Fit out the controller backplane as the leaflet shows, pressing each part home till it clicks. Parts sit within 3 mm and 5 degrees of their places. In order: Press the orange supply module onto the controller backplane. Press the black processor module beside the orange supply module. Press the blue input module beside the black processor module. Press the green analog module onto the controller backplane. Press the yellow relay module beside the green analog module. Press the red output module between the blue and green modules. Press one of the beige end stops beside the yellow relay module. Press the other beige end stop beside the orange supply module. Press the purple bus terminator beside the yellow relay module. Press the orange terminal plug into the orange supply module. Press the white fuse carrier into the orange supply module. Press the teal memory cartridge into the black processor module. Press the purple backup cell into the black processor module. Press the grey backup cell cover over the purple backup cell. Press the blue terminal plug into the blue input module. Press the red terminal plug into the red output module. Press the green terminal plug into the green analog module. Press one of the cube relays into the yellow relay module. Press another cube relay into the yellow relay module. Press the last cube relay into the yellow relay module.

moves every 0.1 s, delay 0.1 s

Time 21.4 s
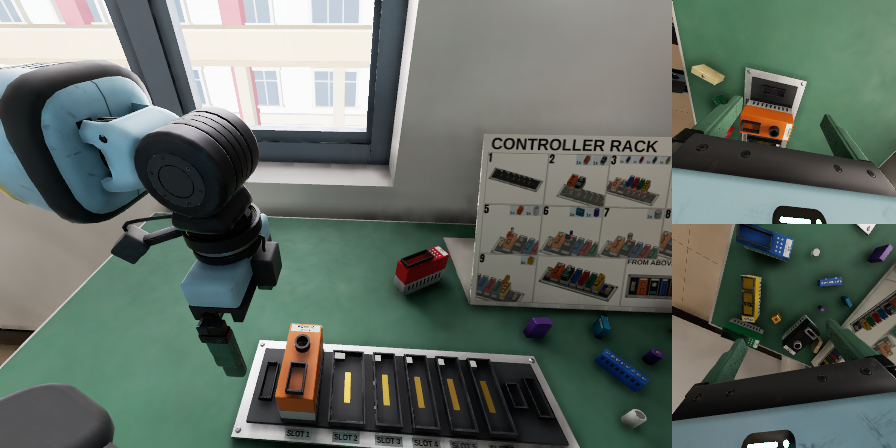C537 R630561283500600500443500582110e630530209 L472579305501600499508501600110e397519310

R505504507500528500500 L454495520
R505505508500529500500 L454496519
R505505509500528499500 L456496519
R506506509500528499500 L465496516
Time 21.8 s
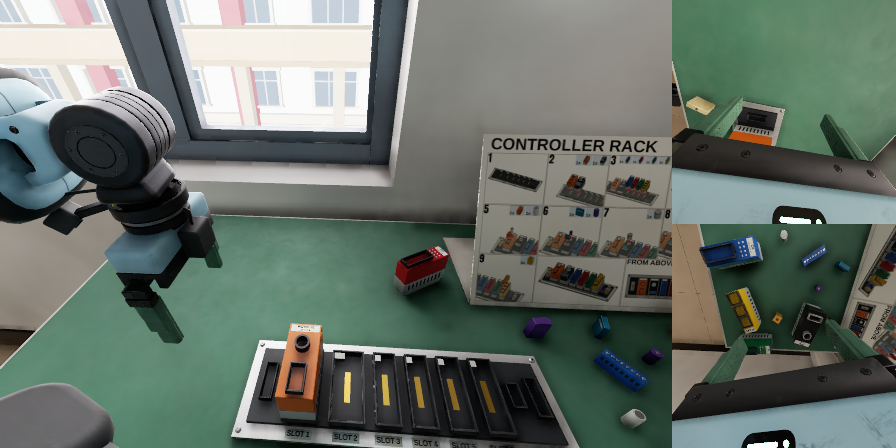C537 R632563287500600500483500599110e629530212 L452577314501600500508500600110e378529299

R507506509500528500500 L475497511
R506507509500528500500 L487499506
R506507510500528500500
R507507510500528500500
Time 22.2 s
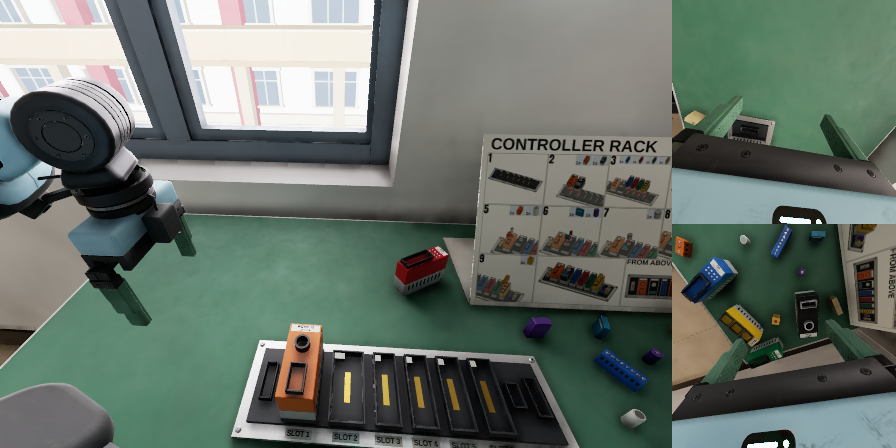C537 R634565291500600500526500597110e628531216 L443575318501600500508500600110e371535292

R506507510500529499500 L500500500
R506506510500529499500
R506506510500528500500e495497509
R506506509500528500500e496499509
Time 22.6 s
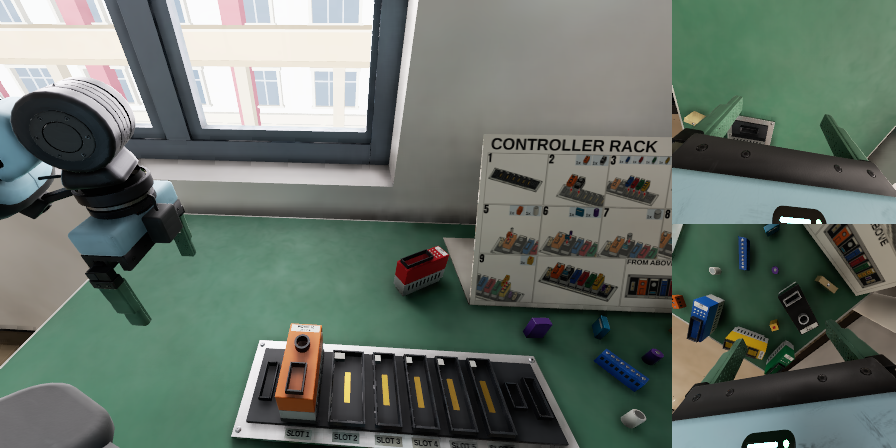C537 R637568295500600500565500576110e626532221 L443575318501600500508500600110e371535292

R506505508500528499500e496500508
R505506509501528499500
R505507508500528500500
R505504508500528500500
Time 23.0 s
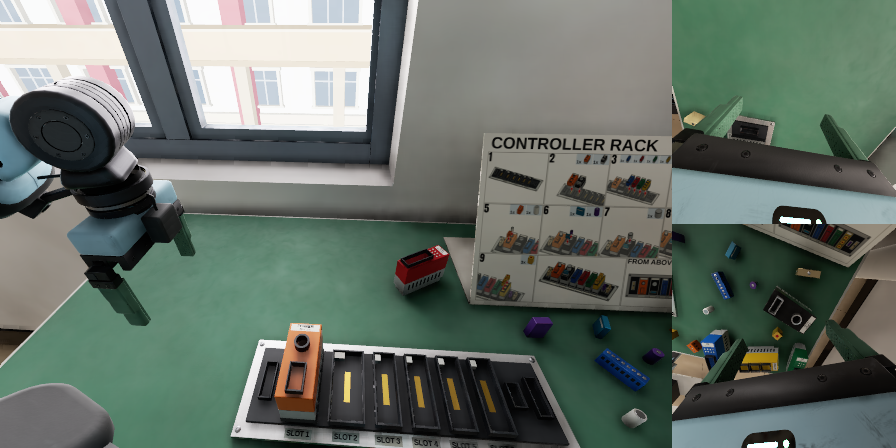C537 R639570299500600500591500542110e624531224 L443575318501600500508500600110e371535292

R505506507500528500500
R504505506500528499500
R504505506500528499500
R504505506500528500500
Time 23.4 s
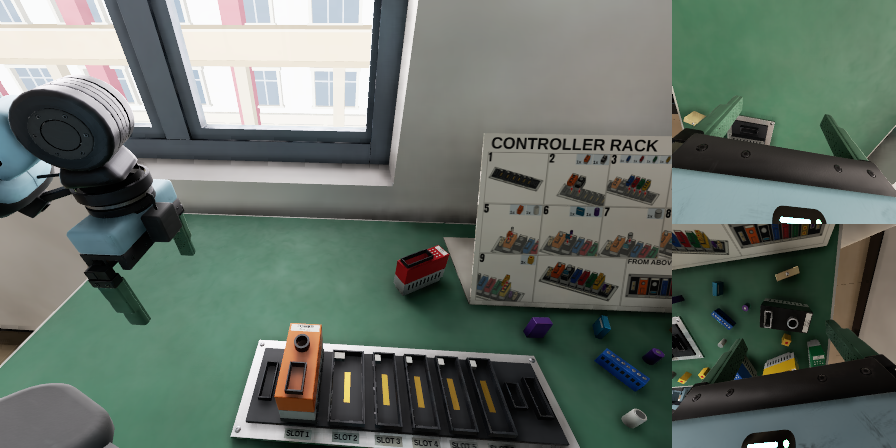C537 R641573302500600499600500500110e622532228 L443575318501600500508500600110e371535292

R504505506500525500500
R505508508500516500500
R507512510500507500500
R505511509
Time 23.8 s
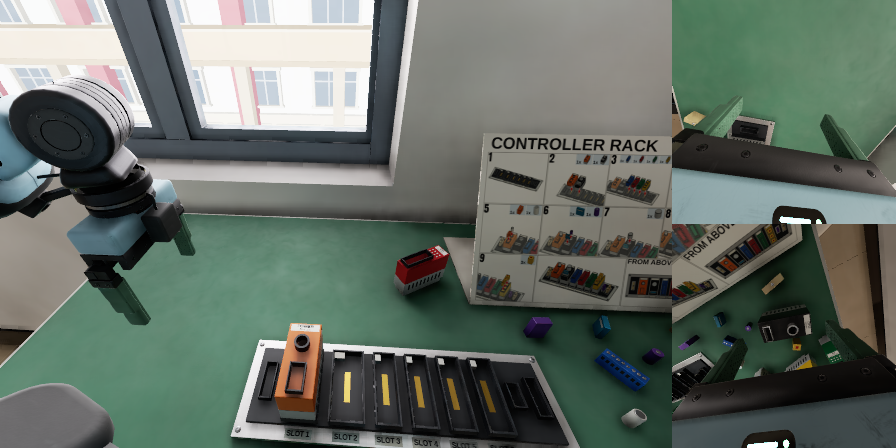C537 R644576305500600499595500469110e620533232 L443575318501600500508500600110e371535292

R503508505
R501504501501500499500
hold
hold
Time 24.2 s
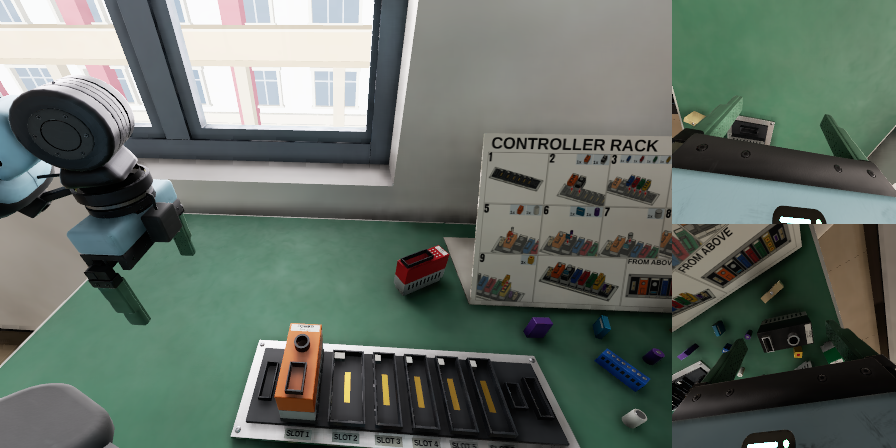C537 R645579307500600500595500468110e619535235 L443575318501600500508500600110e371535292

hold
hold
R497505492
R493512485
R493521484
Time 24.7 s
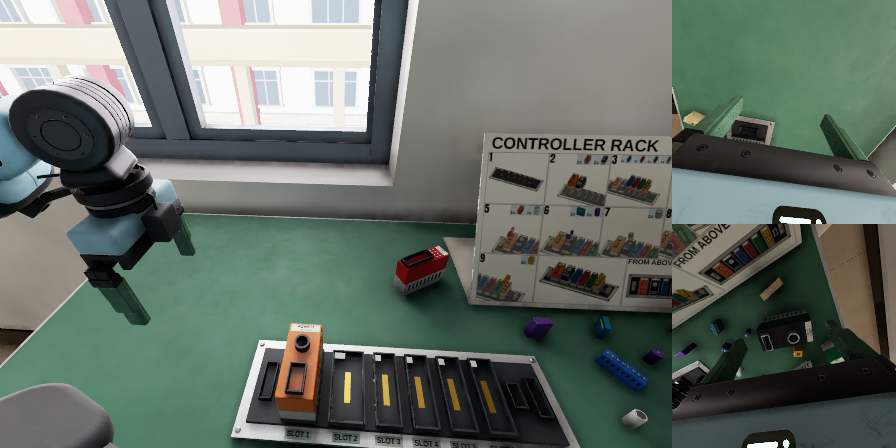C537 R644580305501600500595499468110e620535233 L443575318501600500508500600110e371535292

R494527487500500501500
R496526492
R499520498
R500513500
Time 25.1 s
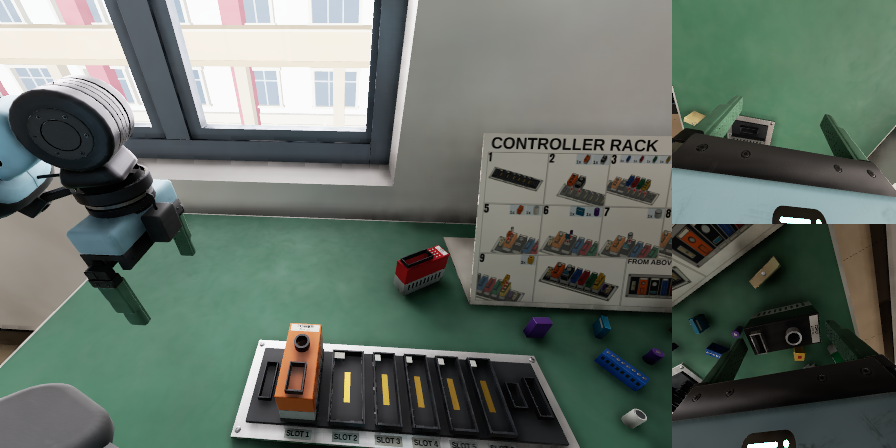C537 R642591300500600500595500468110e625540225 L443575318501600500508500600110e371535292

R500507500
hold
R500501500
hold
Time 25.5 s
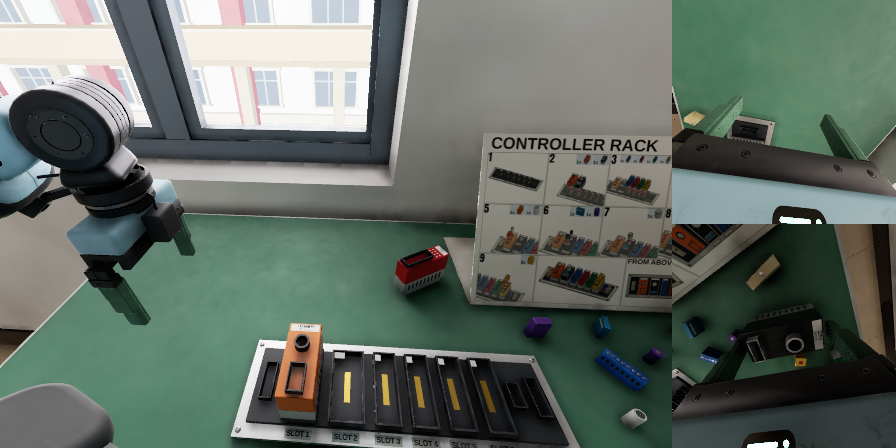C537 R642594300500600500595500468110e625542225 L443575318501600500508500600110e371535292

hold
R500500500500500500460
R500500500500500500460
R500500500500500500460
R500500500500500500460
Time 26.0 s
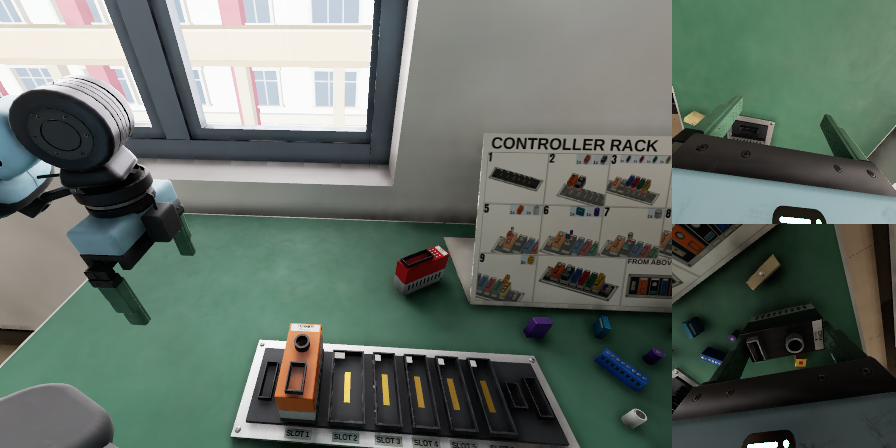C537 R642594300500600500595500468096e625542225 L443575318501600500508500600110e371535292

R499498500500500500490
R498488500500500500490
R495476500500500500490
R484471500500496500500
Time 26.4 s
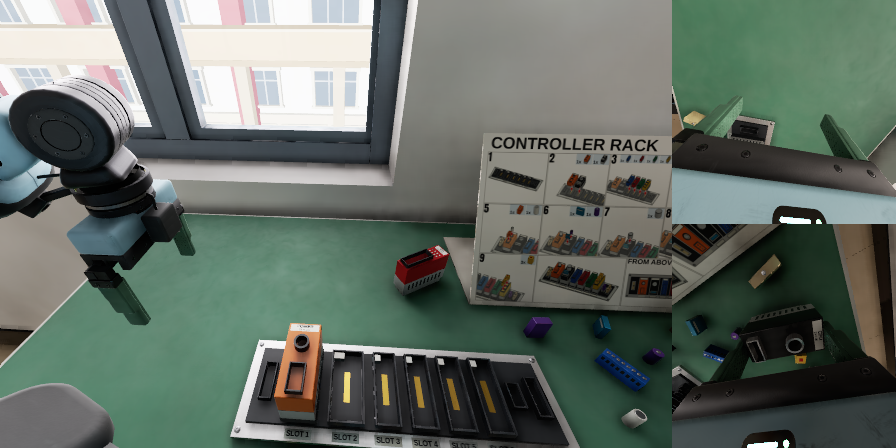C537 R641590300500600500595500468096e625541225 L443575318501600500508500600110e371535292

R473472500500491500500
R465480499500486500500e501489496
R460489499500483501500e500492499
R456496499500481501500e500497500
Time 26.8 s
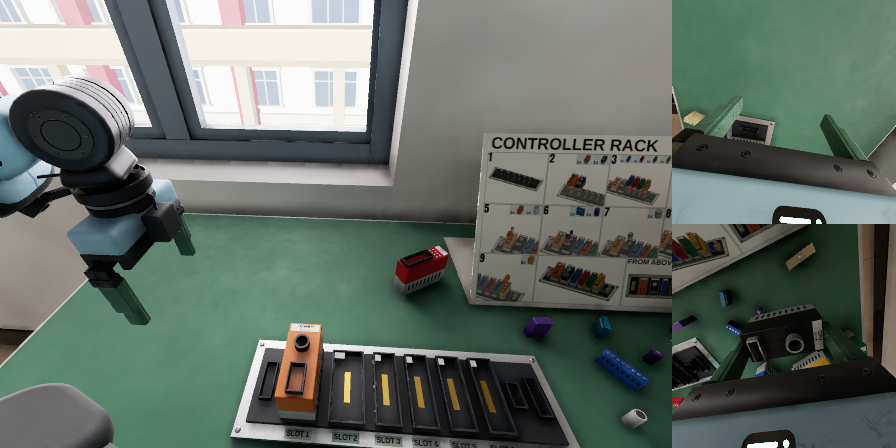C537 R626581300500600500599500487096e626536223 L443575318501600500508500600110e371535292

R452499499500481501500e499498502
R450500498499481500500
R450498498500481500500
R451499498500482501500
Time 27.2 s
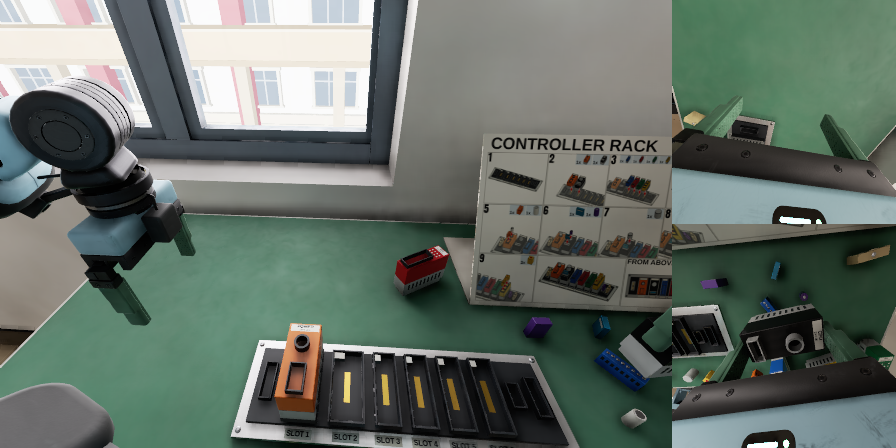C537 R607580299501600500599499513096e625535224 L443575318501600500508500600110e371535292

R451499499500482501500
R451499499500481501500
R450499498500481501500
R451499498500481501500
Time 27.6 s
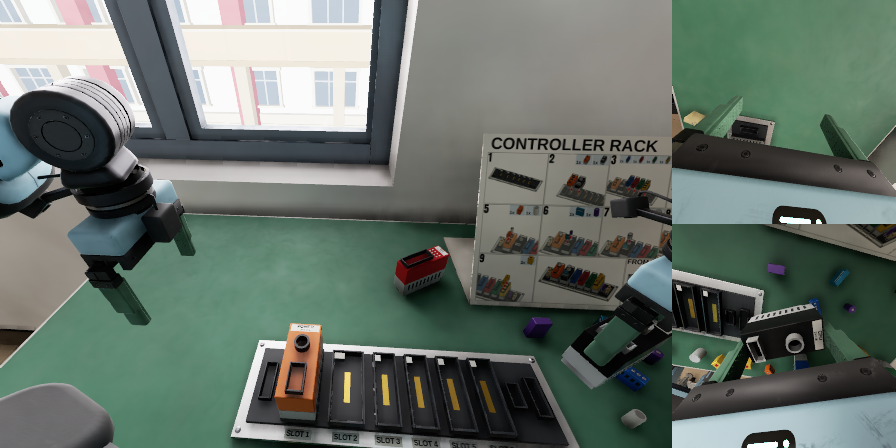C537 R586580299500600500591500541096e622535230 L443575318501600500508500600110e371535292

R451499499500481500500e485496521
R451499499500482500500e482495523
R451499498500482500500e481497523
R451499498500481501500e480497523
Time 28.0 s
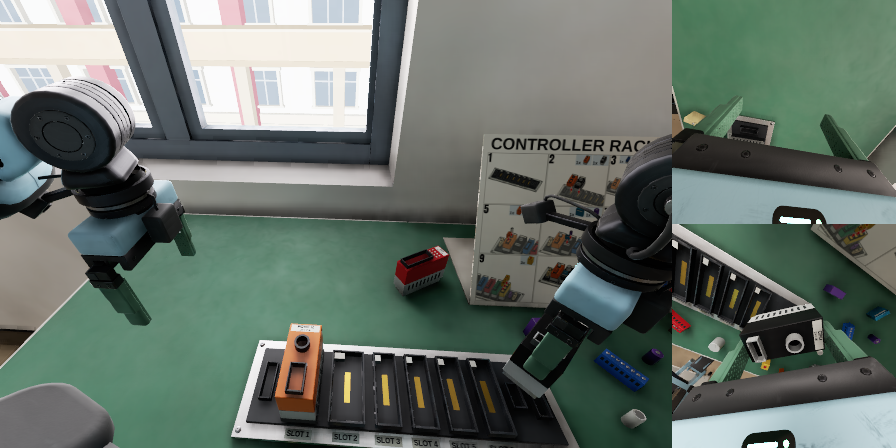C537 R564580298500600500576500565096e615534239 L443575318501600500508500600110e371535292

R451499498500481501500
R451499498500481501500
R450499498500481500500
R451499499500481500500
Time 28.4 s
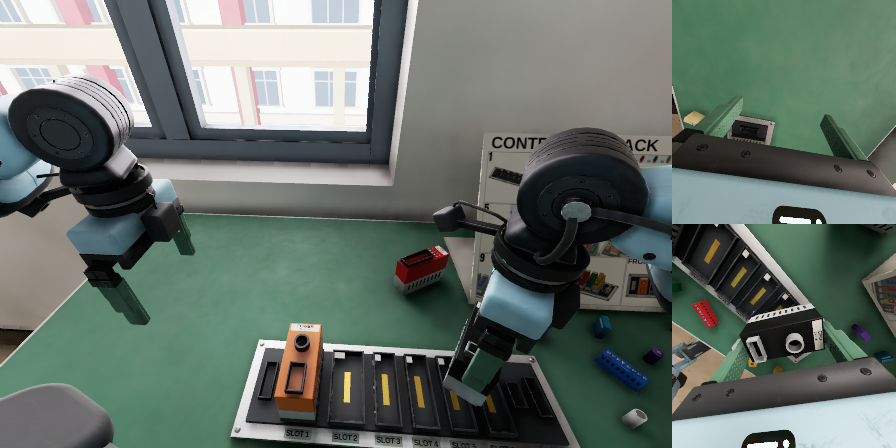C537 R542580297500600499554500584096e605533250 L443575318500600500508500600110e371535292

R451499499501482501500
R451500498501482501500
R451499498500481500500
R454499499500482500500
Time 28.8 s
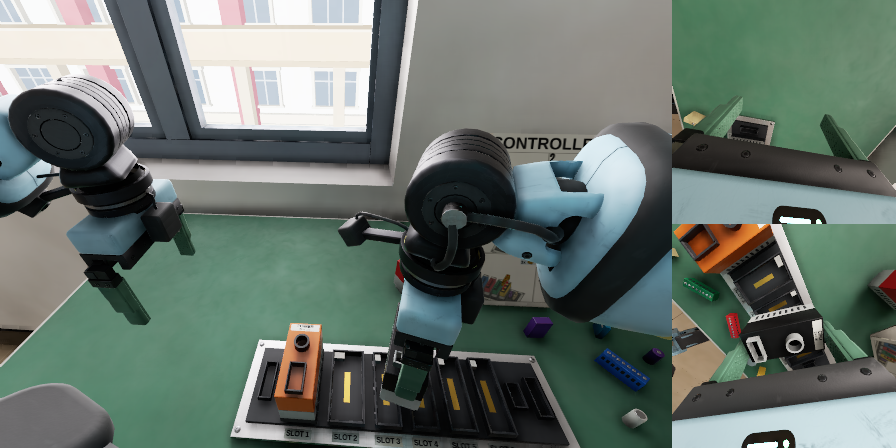C537 R521580297500600500528500596096e591533260 L443575318500600500508500600110e371534292

R458501499500484501500
R472508499500489501500
R487513499500495500500
R496512499
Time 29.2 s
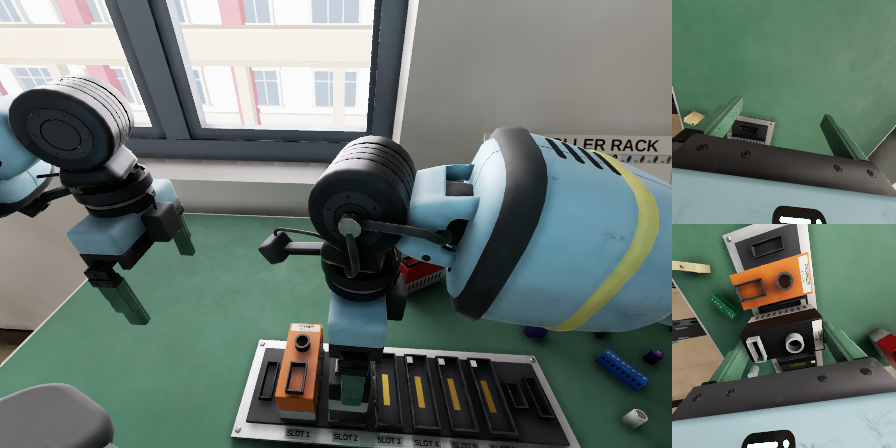C537 R505582296500600499507501600096e577534266 L443575318501600500508500600110e371535292

R499508500
R500504500
hold
hold
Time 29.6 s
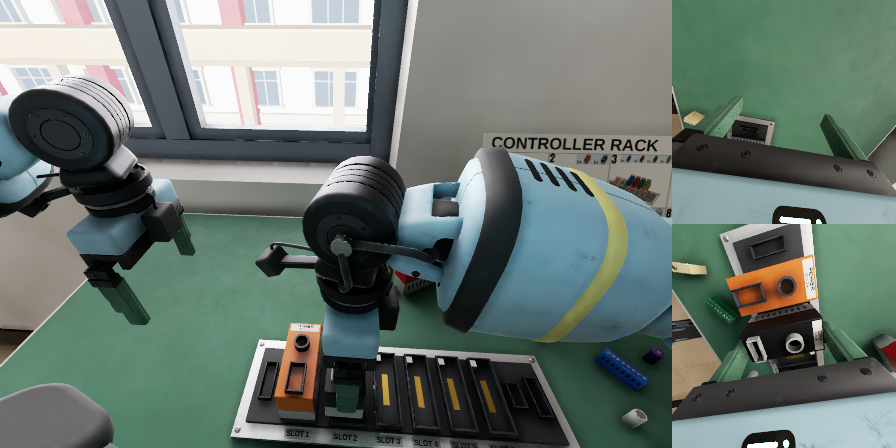C537 R505586296500600499507501600096e576536267 L443575318501600500508500600110e371535292

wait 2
R500500500501499500500
R501501501
R501502501
R501503501501500500500
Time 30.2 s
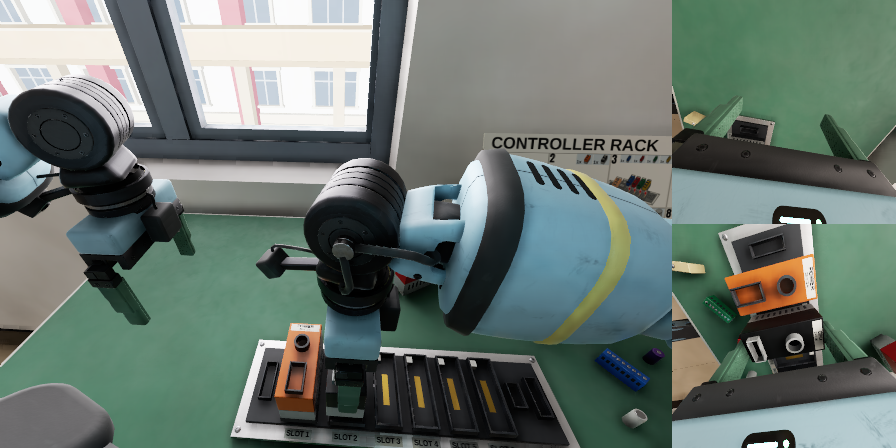C537 R505586297500600500506500600096e576536267 L443575318501600500508500600110e371535292

R501503501
R500504500
R500504499
R500504499
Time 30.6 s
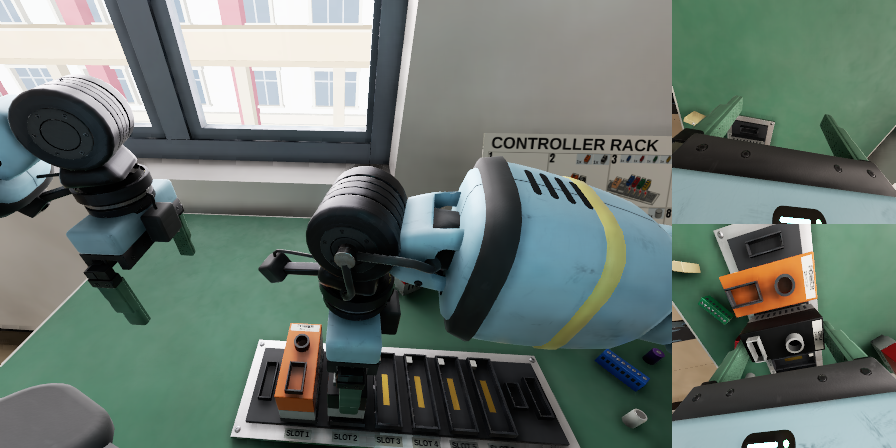C537 R505588297500600501506499600096e576537267 L443575318501600500508500600110e371535292

R500504500e499497500
R500505500e499498500
R499506500500500500500e498503501
R499507500
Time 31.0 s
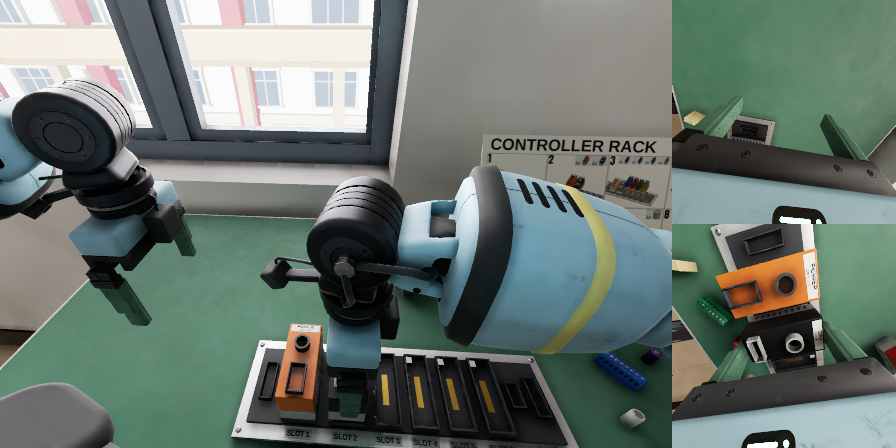C537 R505590297501600501506499600096e576537267 L443576318501600500508500600110e371535292

R499507500
R499508500
R499510500
R499511500
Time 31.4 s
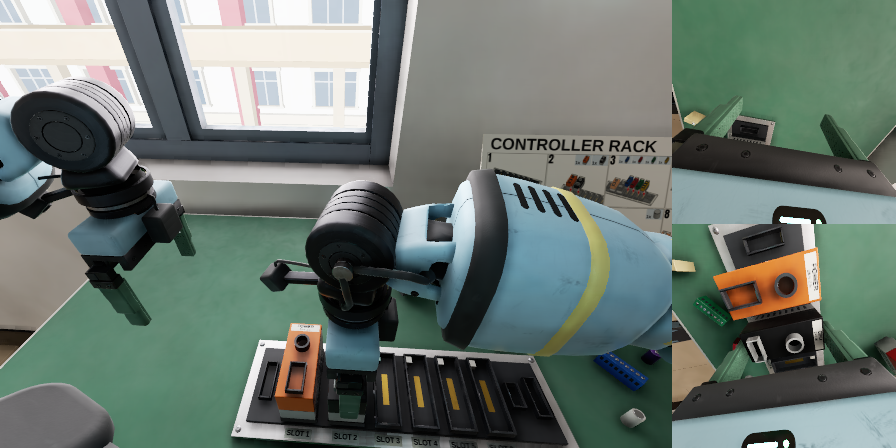C537 R505591297501600501506499600096e576538267 L443575318501600500508500600110e371535292

R499509500
R499509500
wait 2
R499505500
R499502500500500500515
R499501500
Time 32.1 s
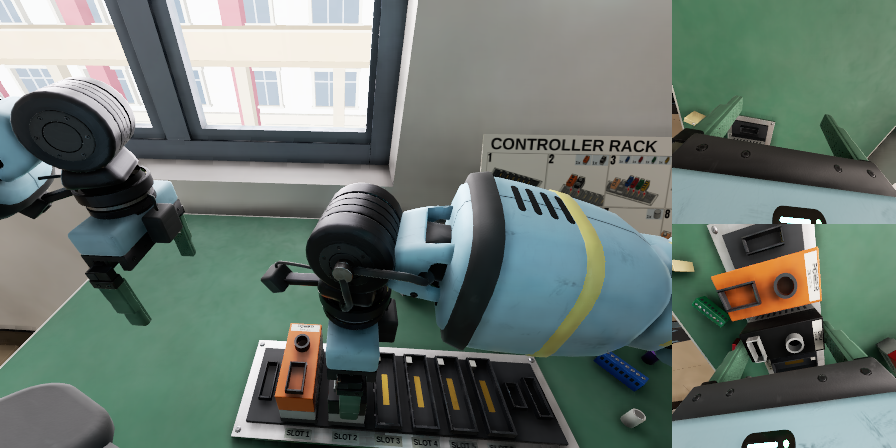C537 R505592297501600501506499600096e576538267 L443575318501600500508500600110e371535292

hold
hold
R501497500
R501488500
